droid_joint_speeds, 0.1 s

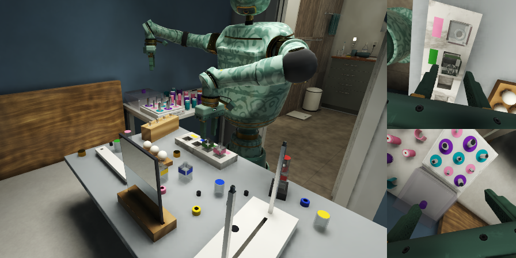R joints 117 88 -97 111 141 -128 94, 377 -465 1055, -1 0 -100, 42 91 0, 110. L joints 99 49 -108 122 107 -89 23, 401 202 898, 1 0 -100, 98 22 1, 45. Torso joints 314. Base. Camera 854 868 1275, -46 -79 -41, -87 49 2

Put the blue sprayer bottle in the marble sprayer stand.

[0.00, -0.01, 0.00, 0.00, 0.00, 0.00, 0.00, 0.00, 0.19, 0.11, 0.11, -0.38, 0.38, -0.14, -0.33, 0.59, 0.000, 0.000, 0.000, 0.00]
